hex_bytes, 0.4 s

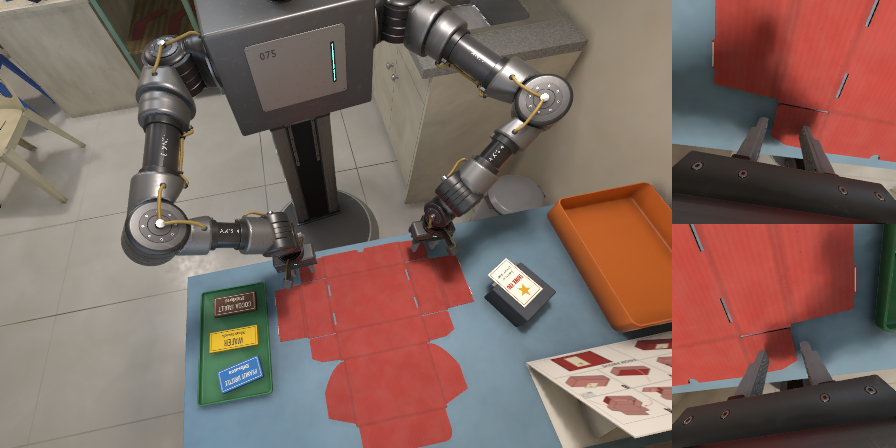R -153 931 371, 9 100 2, -98 9 -19, 45. L 205 931 440, -9 100 -2, -98 -9 -19, 45. Base. Camera 1717, -5 87 49, 100 6 0

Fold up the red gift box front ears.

7FF8108B97FF7FA81A97D8037ED8BB800800800979800800800
